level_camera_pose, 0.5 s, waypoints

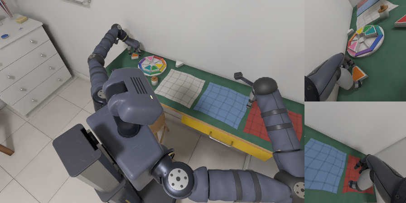R 434 646 466, 0 100 -1, 74 0 67, 25, tips 15 19 125, 15 75 126, 7 44 74, -10 40 66, -21 39 60. L -162 794 1035, 3 100 0, -99 3 16, 28, tips 15 -16 124, 15 -74 126, 6 -44 68, -10 -40 60, -21 -39 54. Base. Camera 1643, -4 80 60, 100 5 0
R609662366500600499574500567025t500500500i500500500m500500500r500500500l500500500 L460698509503600500401503516028t500500500i500500500m500500500r500500500l500500500 B500500500

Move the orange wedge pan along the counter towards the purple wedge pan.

R609662366499600499575501566026m500500499 L457692505503600500401503516013t500486498i501513498m500500496r500499497l500499497 B500500499
